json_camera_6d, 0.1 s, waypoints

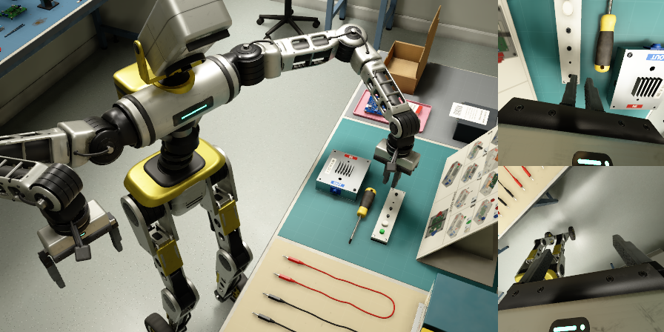R -300 180 966, 2 70 71, -76 48 -45, 110. L 401 43 1461, 2 71 71, -79 -42 45, 15. Base. Camera 2005, -2 -70 -71
{"right": {"position": [-0.300, 0.180, 0.966], "rotation": [0.654, 0.526, -0.543, -0.756, 0.476, -0.449], "gripper": 0.110}, "left": {"position": [0.401, 0.043, 1.461], "rotation": [-0.613, 0.568, -0.549, -0.790, -0.422, 0.445], "gripper": 0.015}, "base": [0.000, 0.000, 0.000]}

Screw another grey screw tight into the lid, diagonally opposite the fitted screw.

{"right": {"position": [-0.300, 0.181, 0.966], "rotation": [0.654, 0.526, -0.543, -0.756, 0.476, -0.449], "gripper": 0.110}, "left": {"position": [0.419, 0.048, 1.467], "rotation": [-0.200, 0.695, -0.691, -0.979, -0.125, 0.158], "gripper": 0.015}, "base": [0.000, 0.000, 0.000]}
